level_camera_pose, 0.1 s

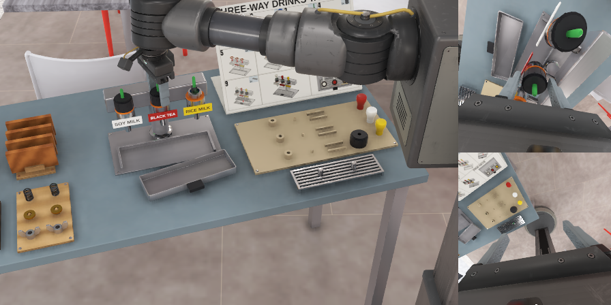R 475 684 1296, 0 100 0, 100 0 0, 110. L -201 942 1261, 0 100 0, -52 0 86, 54. Base. Camera 1131, -2 67 74, 100 3 0
R619671574500600500600500500110 L450735565500600500448500586054 B500500500

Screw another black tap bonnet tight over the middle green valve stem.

L450735565500600500416500554054
